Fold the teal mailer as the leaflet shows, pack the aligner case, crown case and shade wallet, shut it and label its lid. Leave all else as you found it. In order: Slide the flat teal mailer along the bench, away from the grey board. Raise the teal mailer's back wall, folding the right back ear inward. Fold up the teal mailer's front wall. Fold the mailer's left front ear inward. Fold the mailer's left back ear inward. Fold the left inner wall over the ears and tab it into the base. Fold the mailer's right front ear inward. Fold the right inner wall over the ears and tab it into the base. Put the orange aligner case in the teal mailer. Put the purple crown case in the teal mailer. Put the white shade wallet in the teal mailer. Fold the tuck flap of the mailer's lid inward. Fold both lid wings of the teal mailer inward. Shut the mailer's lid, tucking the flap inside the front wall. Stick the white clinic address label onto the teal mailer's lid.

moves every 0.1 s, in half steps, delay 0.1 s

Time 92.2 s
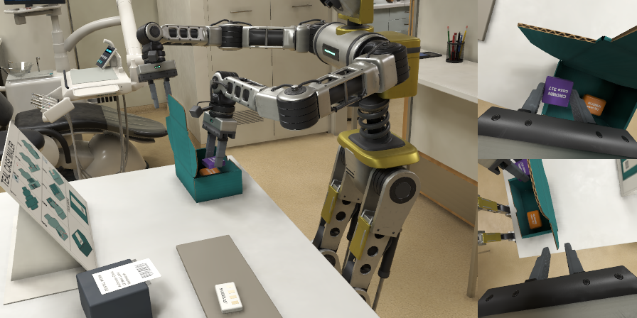C522 R439617648514595472407503464029e490576704 L476643598479597489454500589049e528592545

L437502592500510502500e456494598
L441512585502510500500e467500595
L450524570502510500500
L469550544
L483572519
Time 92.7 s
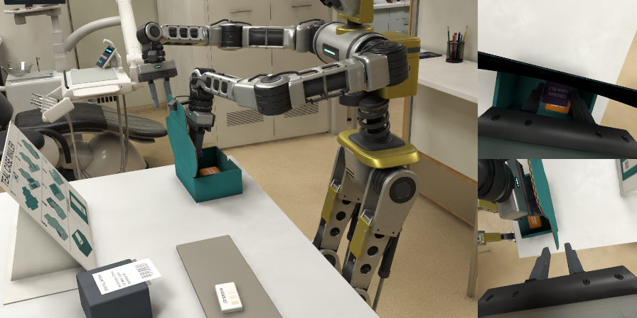C522 R439617648514595472407502464029e490576704 L460646621478597491463500593049e518591570

L493580502500500502500
L498572500
L500558500
L500542498
L500522498
